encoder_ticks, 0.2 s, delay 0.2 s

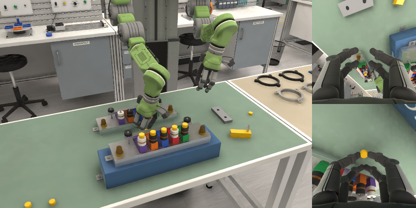R joints -10 4 59 22 32 -118 95, 510 -161 34, -18 -18 -97, 71 -71 0, 14, tips 18 -14 146, 18 15 146, -18 5 146, -18 -7 146. L joints -6 -22 74 62 77 -150 -116, 457 95 170, -4 -24 -97, 98 -18 0, 26, tips 18 21 146, 18 -21 147, -18 -20 146, -18 21 147. Torso joints 770. Base. Camera 1384 -276 680, -84 16 -52, 19 98 0
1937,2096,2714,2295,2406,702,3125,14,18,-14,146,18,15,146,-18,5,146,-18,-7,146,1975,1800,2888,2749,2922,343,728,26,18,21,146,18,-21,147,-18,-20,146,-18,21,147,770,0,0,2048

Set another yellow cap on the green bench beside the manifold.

1937,2101,2699,2295,2399,716,3119,0,18,-9,144,18,7,143,-18,-2,143,-18,1,143,1975,1801,2888,2749,2922,343,728,26,18,21,146,18,-21,147,-18,-20,146,-18,21,147,770,0,0,2048
